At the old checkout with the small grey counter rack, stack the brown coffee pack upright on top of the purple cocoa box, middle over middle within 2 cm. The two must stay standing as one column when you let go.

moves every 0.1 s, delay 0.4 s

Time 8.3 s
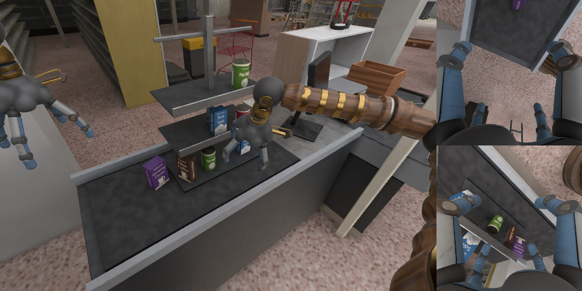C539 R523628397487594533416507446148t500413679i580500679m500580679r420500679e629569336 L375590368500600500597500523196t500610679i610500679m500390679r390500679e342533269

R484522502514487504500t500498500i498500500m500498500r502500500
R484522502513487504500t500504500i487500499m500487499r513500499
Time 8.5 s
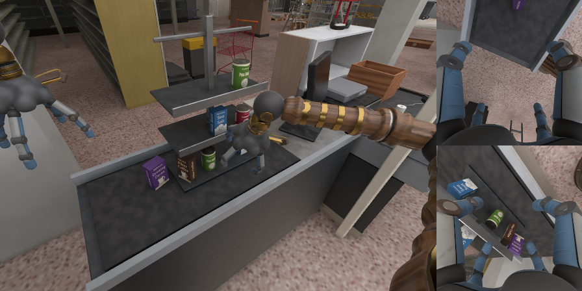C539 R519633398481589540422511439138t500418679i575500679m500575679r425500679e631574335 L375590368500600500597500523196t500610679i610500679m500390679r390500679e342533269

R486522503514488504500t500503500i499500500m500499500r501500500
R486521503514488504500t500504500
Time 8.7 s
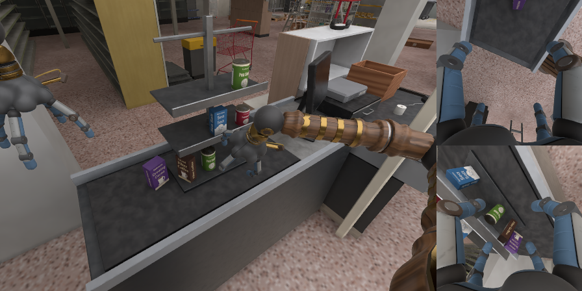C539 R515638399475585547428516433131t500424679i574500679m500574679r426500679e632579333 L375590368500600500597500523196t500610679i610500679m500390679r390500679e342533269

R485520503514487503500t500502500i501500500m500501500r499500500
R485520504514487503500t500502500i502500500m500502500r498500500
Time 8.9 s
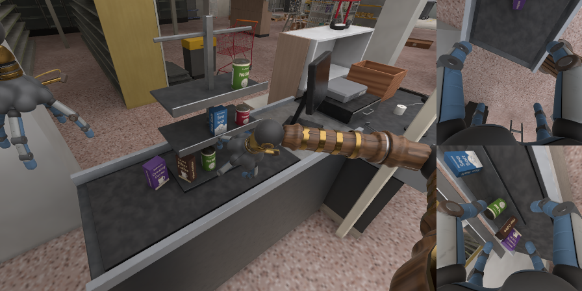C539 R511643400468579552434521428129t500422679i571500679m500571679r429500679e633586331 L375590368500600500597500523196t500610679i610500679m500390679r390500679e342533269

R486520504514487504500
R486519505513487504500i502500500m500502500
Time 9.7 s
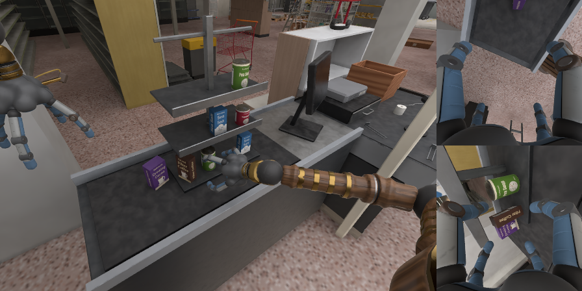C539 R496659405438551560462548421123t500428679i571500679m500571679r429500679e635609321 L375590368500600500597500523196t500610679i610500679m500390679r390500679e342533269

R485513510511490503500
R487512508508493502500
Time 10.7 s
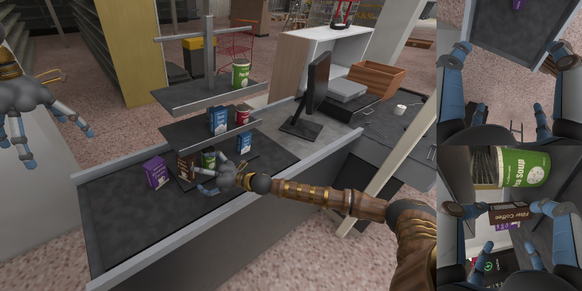C539 R483670412420529552479568429123t500428679i571500679m500571679r429500679e626623322 L375590368500600500597500523196t500610679i610500679m500390679r390500679e342533269

hold
R501498498
hold
R501499499
hold
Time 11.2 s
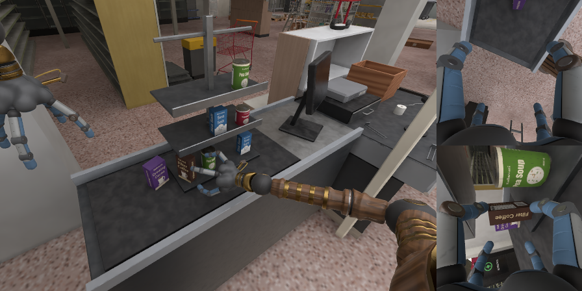C539 R483670412420529552479568429123t500428679i571500679m500571679r429500679e626623322 L375590368500600500597500523196t500610679i610500679m500390679r390500679e342533269

R499500500t500503500i497500500m500497500r503500500
R493503503t500509500i491500500m500491500r509500500
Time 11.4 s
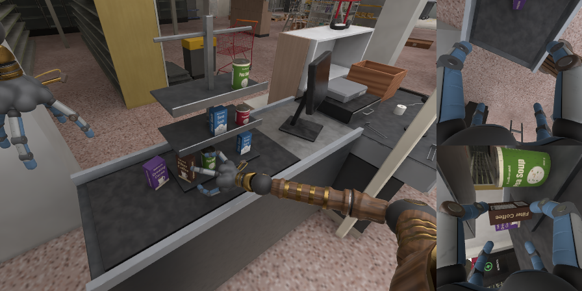C539 R483669412420529552479568429123t500428679i571500679m500571679r429500679e626622322 L375590368500600500597500523196t500610679i610500679m500390679r390500679e342533269

R486506508500501500500t500512500i488500500m500488500r512500500
R478509513t500501500i498500500m500498500r502500500
R474510516t500508498i489500498m500489498r511500498
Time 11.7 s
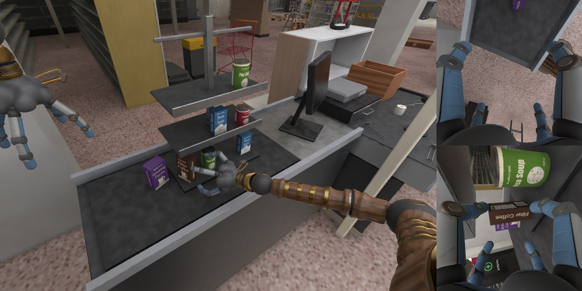C539 R483669412420529552479568429123t500428679i571500679m500571679r429500679e626623322 L375590368500600500597500523196t500610679i610500679m500390679r390500679e342533269

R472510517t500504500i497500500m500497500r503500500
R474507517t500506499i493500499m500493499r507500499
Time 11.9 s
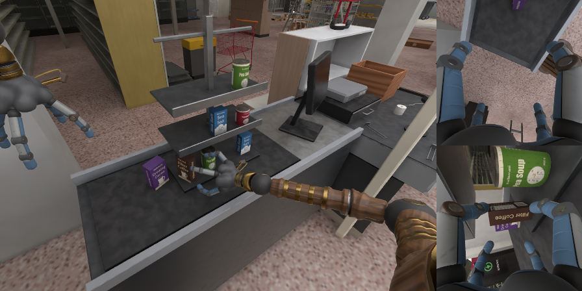C539 R481670413420529552479567429113t500434679i567500679m500567679r433500679e622624324 L375590368500600500597500523196t500610679i610500679m500390679r390500679e342533269

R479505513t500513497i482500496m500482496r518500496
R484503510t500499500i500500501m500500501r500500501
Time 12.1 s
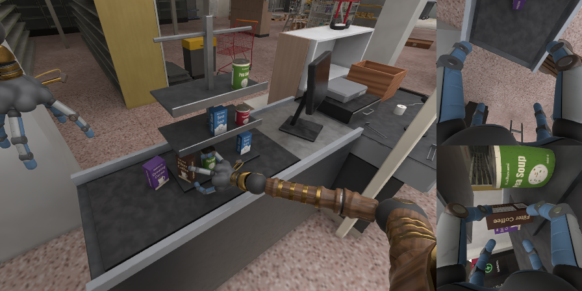C539 R475673417420529552479567429107t500436679i563500679m500563679r437500679e616626327 L375590368500600500597500523196t500610679i610500679m500390679r390500679e342533269

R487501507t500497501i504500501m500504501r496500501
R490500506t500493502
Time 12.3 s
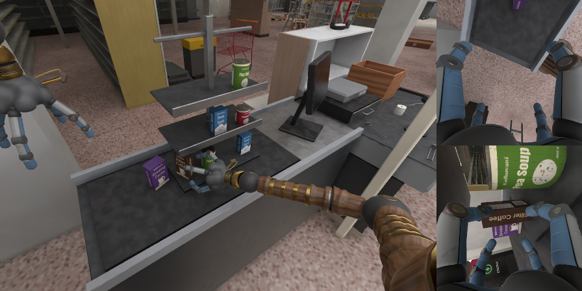C539 R469675421420529552479567429097t500442679i559500678m500558678r442500678e610628331 L375590368500600500597500523196t500610679i610500679m500390679r390500679e342533269

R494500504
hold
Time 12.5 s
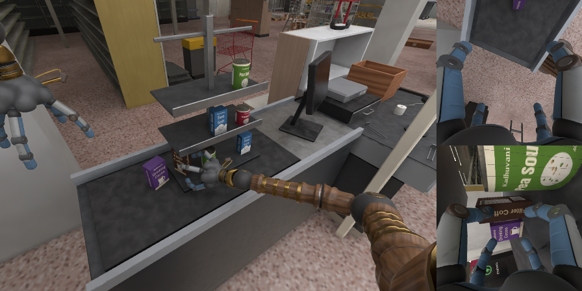C539 R465676424420529552479567429083t500448677i550500677m500550677r450500677e606628333 L375590368500600500597500523196t500610679i610500679m500390679r390500679e342533269

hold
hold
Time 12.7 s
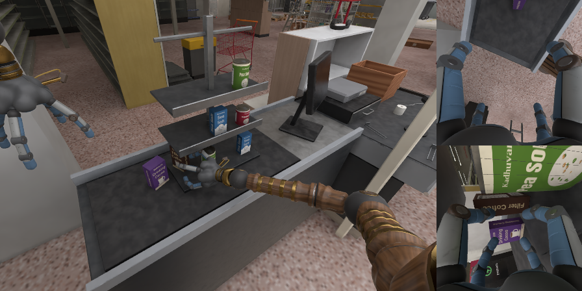C539 R462677425420529552479567429093t500443679i556500679m500556679r444500679e604629335 L375590368500600500597500523196t500610679i610500679m500390679r390500679e342533269

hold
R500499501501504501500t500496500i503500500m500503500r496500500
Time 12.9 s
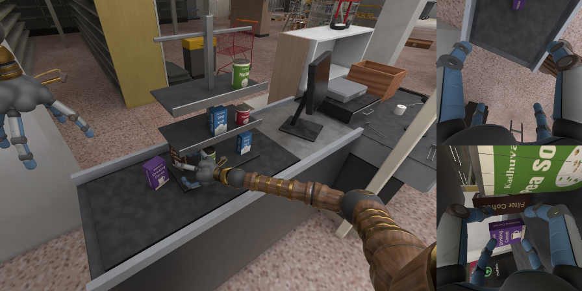C539 R461677426420529552479567429097t500442679i558500679m500558679r442500679e603629335 L375590368500600500597500523196t500610679i610500679m500390679r390500679e342533269

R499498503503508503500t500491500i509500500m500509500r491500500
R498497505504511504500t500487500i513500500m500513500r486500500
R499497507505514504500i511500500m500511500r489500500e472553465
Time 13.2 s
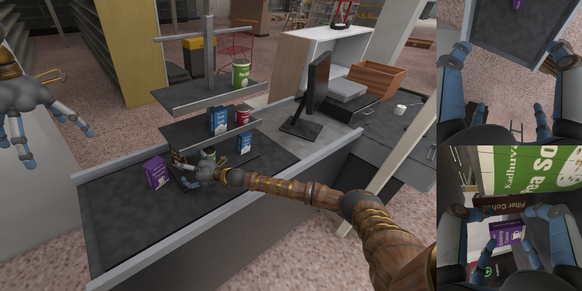C539 R461677426420529553478567429097t500442679i558500679m500558679r442500679e603629335 L375590368500600500597500523196t500610679i610500679m500390679r390500679e342533269

R498498510505517505500e462553463
R495498513506518505500e452549465
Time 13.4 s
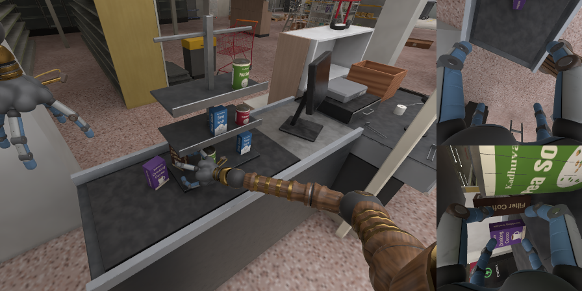C539 R461677427423527557473568432103t500438679i561500679m500561679r439500679e601636331 L375590368500600500597500523196t500610679i610500679m500390679r390500679e342533269

R491498518506517505500e444541471
R486500521505516505500e440530480
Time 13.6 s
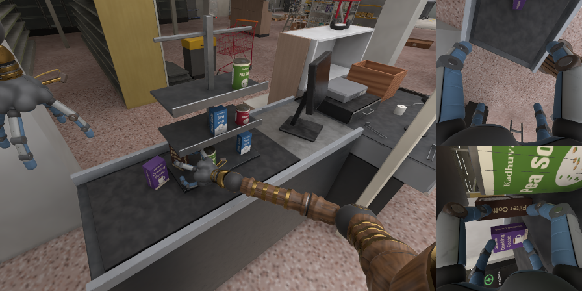C539 R460676429428523565465569437119t500430679i569500679m500569679r430500679e596646324 L375590368500600500597500523196t500610679i610500679m500390679r390500679e342533269

R484502521504512504500e447517492
R483501518502507502500e459506501
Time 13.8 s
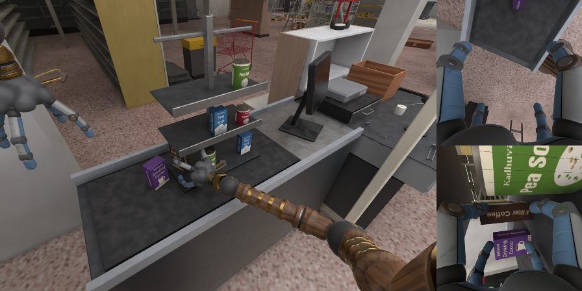C539 R460676432434519573457570443123t500428679i571500679m500571679r429500679e587656317 L375590368500600500597500523196t500610679i610500679m500390679r390500679e342533269

R485500514501504501500e470500507
R487499510
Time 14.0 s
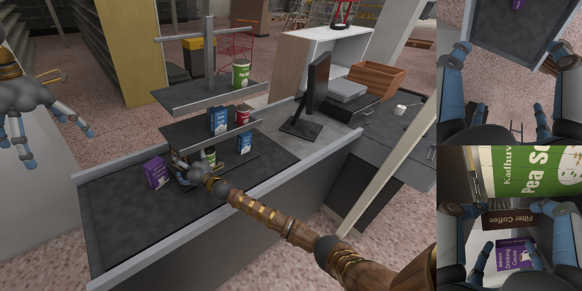C539 R457675437442514580449570451123t500428679i571500679m500571679r428500679e576662313 L375590368500600500597500523196t500610679i610500679m500390679r390500679e342533270

R492499506
R497498503
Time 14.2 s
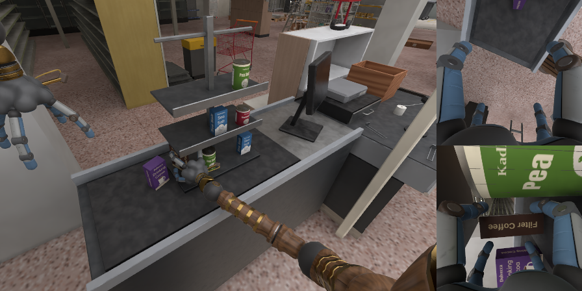C539 R454676442448512585444570456123t500428679i572500679m500572679r428500679e568664313 L375590368500600500597500523196t500610679i610500679m500390679r390500679e343533269

hold
R501498499
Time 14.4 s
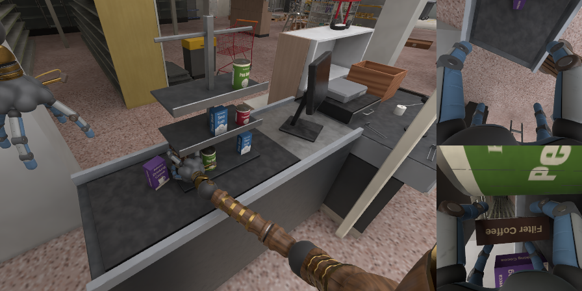C539 R450676445450511586443570457123t500428679i572500679m500572679r428500679e564663315 L375590368500600500597500523196t500610679i610500679m500390679r390500679e343533269

hold
R501499499
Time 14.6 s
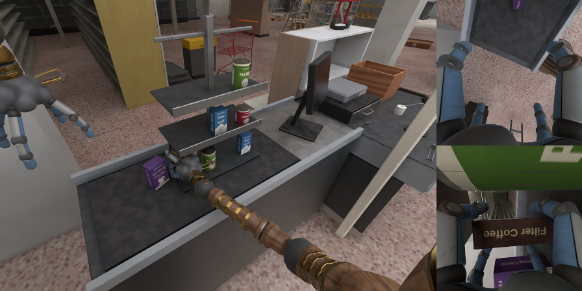C539 R449676446450511586443570458123t500428679i572500679m500572679r428500679e562663316 L375590368500600500597500523196t500610679i610500679m500390679r390500679e343533269

Rt500501500i499500500m500499500r501500500
R501499499t500506500i494500500m500494500r506500500
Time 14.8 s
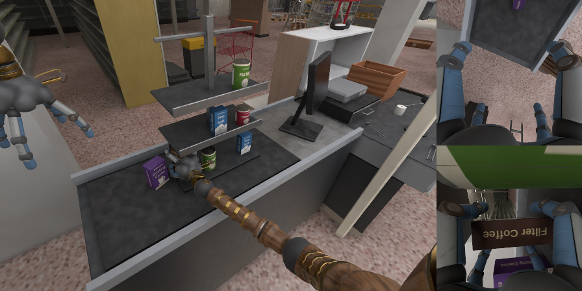C539 R449676446450511586443570458124t500428679i572500679m500572679r428500679e562663316 L375590368500600500597500523196t500610679i610500679m500390679r390500679e343533269

Rt500512500i488500500m500488500r512500500
Rt500512500i488500500m500488500r512500500
Rt500512500i488500500m500488500r512500500
Rt500512500i488500500m500488500r512500500
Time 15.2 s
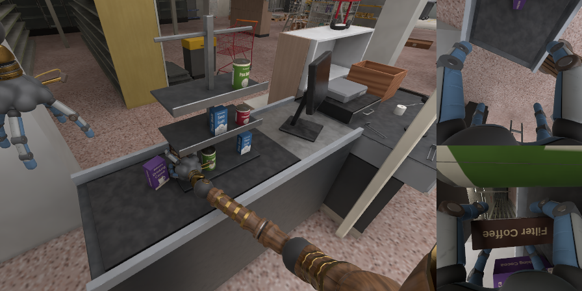C539 R448676446450511586443570458121t500430679i570500679m500570679r429500679e562663316 L375590368500600500597500523196t500610679i610500679m500390679r390500679e343533269

Rt500512500i488500500m500488500r512500500
Rt500499500i488500500m500488500r512500500
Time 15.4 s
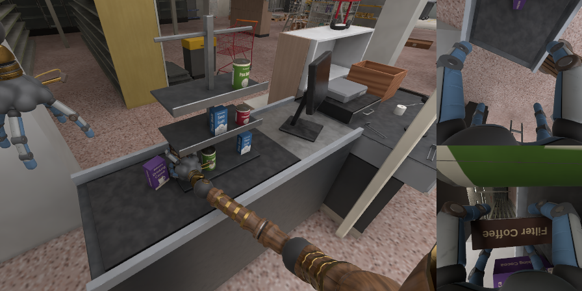C539 R448676446450511586443570458104t500438679i562500679m500562679r437500679e562663316 L375590368500600500597500523196t500610679i610500679m500390679r390500679e343533269

Ri488500500m500488500r499500500
Ri501500500m500488500
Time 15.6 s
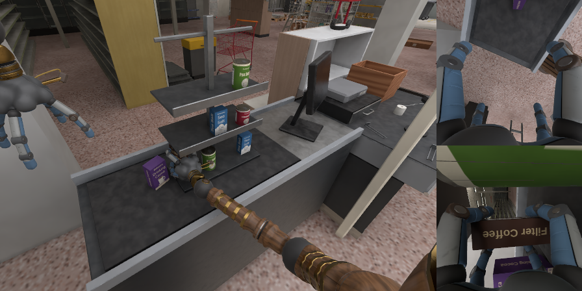C539 R448676446450511586443570458088t500447679i554500679m500554679r445500679e562663316 L375590368500600500597500523196t500610679i610500679m500390679r390500679e343533269

Rt500507499i495500498m500497498r505500498
Rt500514498i489501496m501491496r514500497
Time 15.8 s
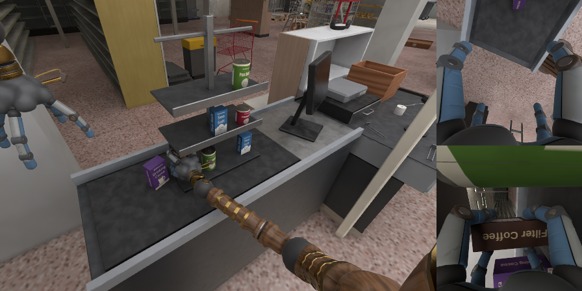C539 R448676446450511586443570458079t500450679i550500679m500549679r448500679e562663316 L375590368500600500597500523196t500610679i610500679m500390679r390500679e343533269

Rt500518496i481501494m501486493r521500494
Ri482501494m501485494
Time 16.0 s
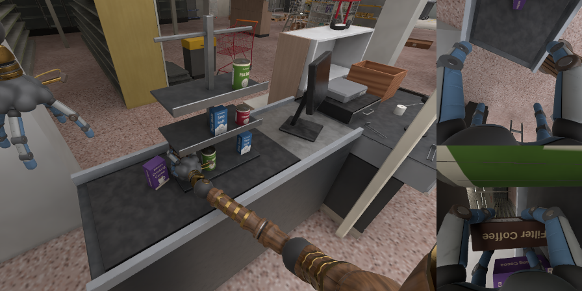C539 R448676446450511586443570458081t500444679i548499680m499545680r448500679e562663316 L375590368500600500597500523196t500610679i610500679m500390679r390500679e343533269

Rt500508497m502486495r515498495
Ri485502495
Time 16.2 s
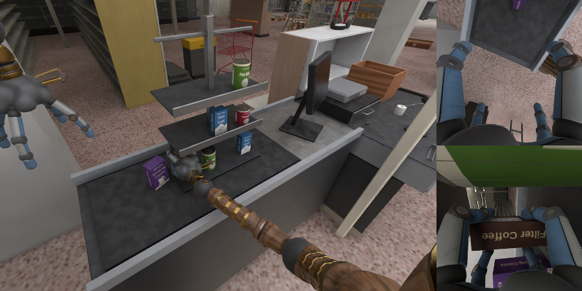C539 R448676446450511586443570458074t500451678i548499679m499545679r452500678e562663316 L375590368500600500597500523196t500610679i610500679m500390679r390500679e343533269

hold
R502495498m503487495r513497495
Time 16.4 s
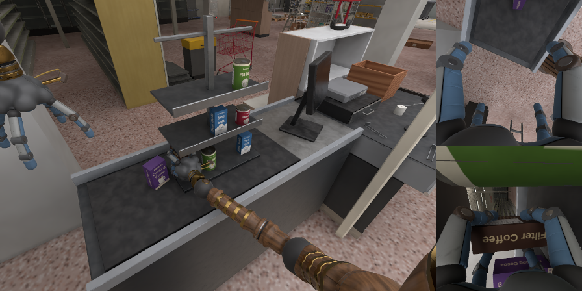C539 R448676446450511586443570458067t500456677i545499678m498542677r456502677e562663316 L375590368500600500597500523196t500610679i610500679m500390679r390500679e343533269

R503489496
R506488487i485503495
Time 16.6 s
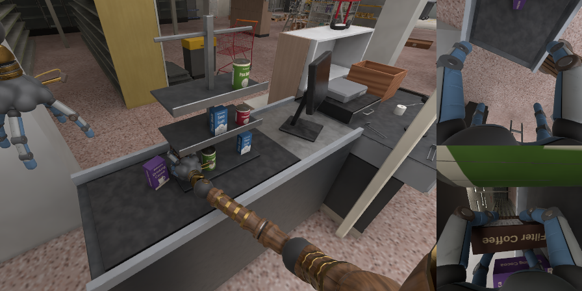C539 R448676446450511586443570458067t500456677i544499677m498542677r456502677e562663316 L375590368500600500597500523196t500610679i610500679m500390679r390500679e343533269

R510492474500501500500m504487495
R512496461500502500500r513496496
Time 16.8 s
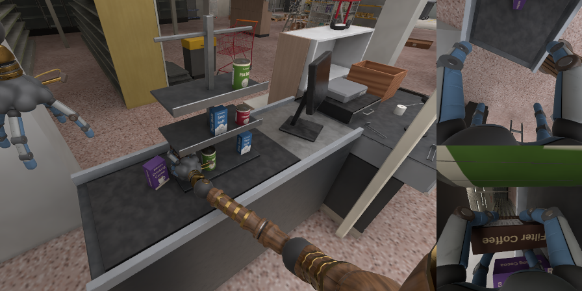C539 R448675446450511586443570458067t500456677i544499678m498542677r456502677e562663316 L375590368500600500597500523196t500610679i610500679m500390679r390500679e343533269

R513498451501503500500
R511499447501504501500
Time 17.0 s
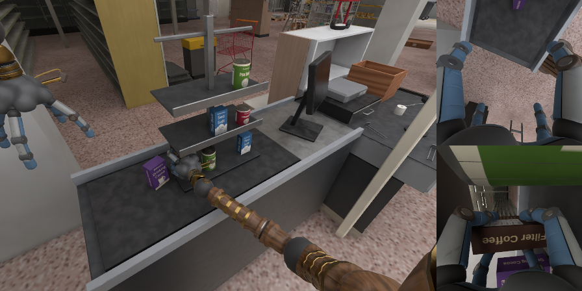C539 R449673443450511586443570458067t500456677i544499678m498542677r456502677e565663315 L375590368500600500597500523196t500610679i610500679m500390679r390500679e343533269

R509498447500504501500
R507497452500504500500
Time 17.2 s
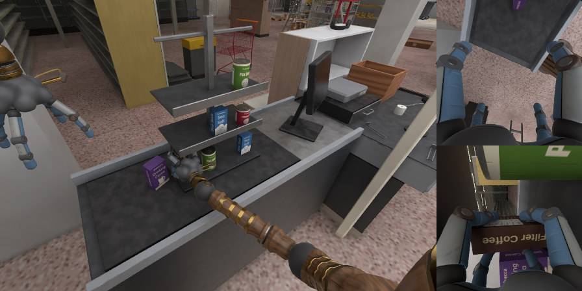C539 R452672435451511587442570458067t500456677i544499677m498542677r456502677e568667308 L375590368500600500597500523196t500610679i610500679m500390679r390500679e343533269

R505496459501503500500
R503495464501503500500i486504495m505487495r513496495e496508468
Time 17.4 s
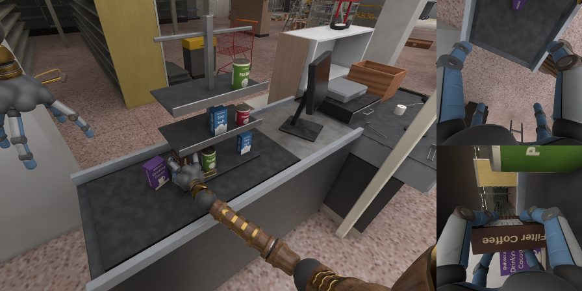C539 R454672424454511588441570460067t500456677i544499677m498542677r456502677e568673297 L375590368500600500597500523196t500610679i610500679m500390679r390500679e342533269

R501492464500503500500e503503481
R498488461500504500500e503503485
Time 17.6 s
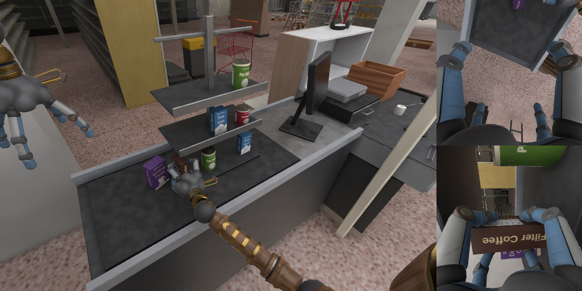C539 R456672414456511589440570462067t500456677i544499677m498542677r456502678e567677285 L375590368500600500597500523196t500610679i610500679m500390679r390500679e343533270

R493484460500504500500e494504482
R485476467500503500500e475506477
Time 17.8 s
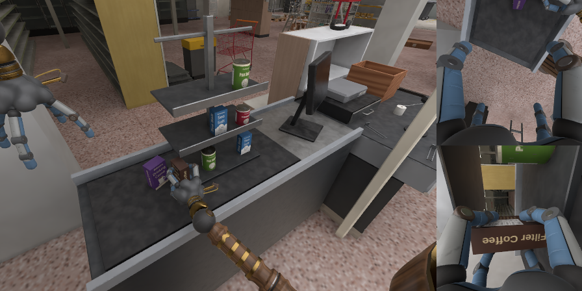C539 R456671406458510590439571463067t500456677i544499677m498542677r456502678e566680277 L375590368500600500597500523196t500610679i610500679m500390679r390500679e343533270

R477470475500503501500e453507469
R477473484e440505460
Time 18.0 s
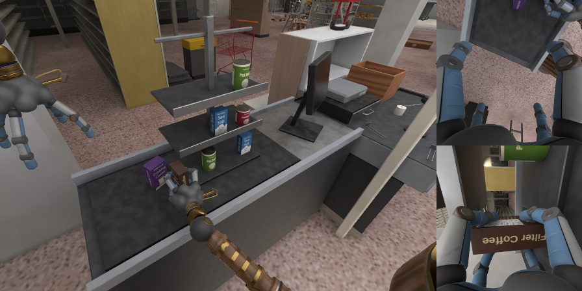C539 R456668398460511591438570465067t500456677i544499677m498542677r456502677e567680274 L375590368500600500597500523196t500610679i610500679m500390679r390500679e343533270

R482480493500502500500i486505495m506487495r513495495e440501458
R487481500e444496466
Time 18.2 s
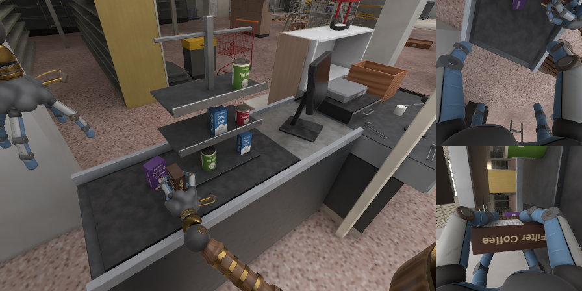C539 R453664391462511592438571466067t500456677i544499677m498542677r456502677e563681269 L375590368500600500597500523196t500610679i610500679m500390679r390500679e342533270

R487483500
R488483501501501500500
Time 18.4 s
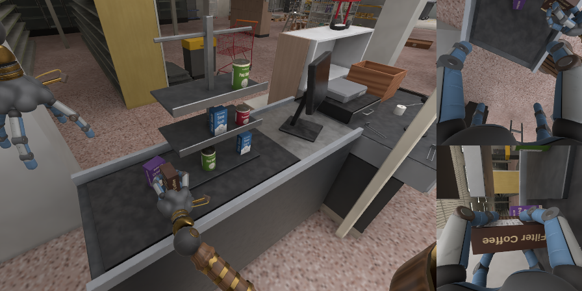C539 R447658387464511592437570467067t500456677i544499677m498542677r456502677e552682261 L375590368500600500597500523196t500610679i610500679m500390679r390500679e343533270

R483479504
R477474509500501501500t500506498m507487495
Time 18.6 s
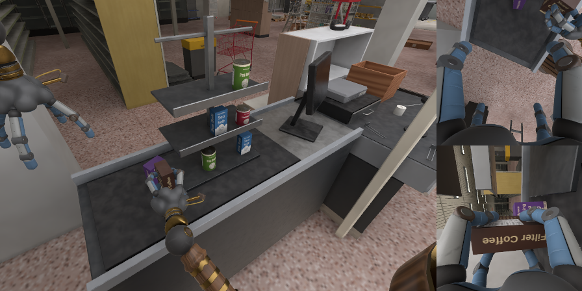C539 R444654387465511593437570467067t500456677i544500677m498542677r457502677e540682254 L375590369500600500597500523196t500610679i610500679m500390679r390500679e343533270

R474470515500502501500
R472469523
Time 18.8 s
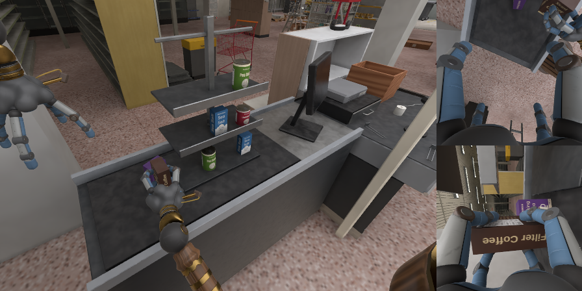C539 R440649388466511593437571468067t500456677i544500677m498542677r457502677e531680250 L375590369500600500597500523196t500610679i610500679m500390679r390500679e343533270

R474470532501502500500
R483478541501503501500
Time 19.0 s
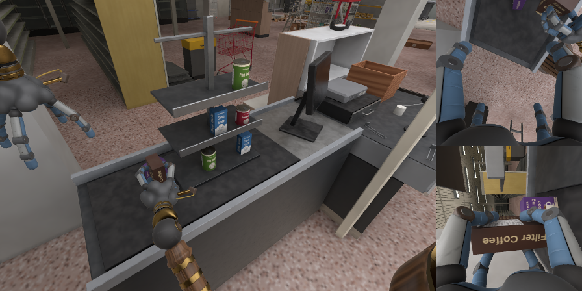C539 R436645390466511593436570468067t500456677i544500677m498542677r457502677e518676247 L375590369500600500597500523196t500610679i610500679m500390679r390500679e343533270

R491488544501503501500i485506495m508487495
R499500541500503500500e467475522
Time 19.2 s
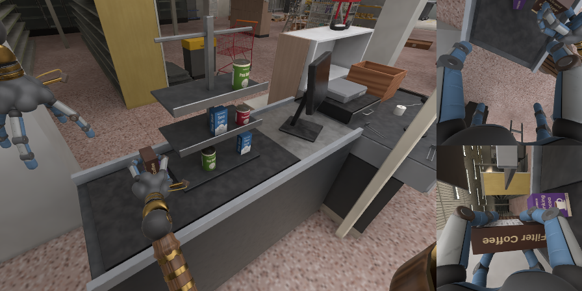C539 R429639395467511594436570469067t500456677i544500677m498542677r457502677e505670248 L375590369500600500597500523196t500610679i610500679m500390679r390500679e343533270

R502508533500503500500e470475513
R500512521e477479506
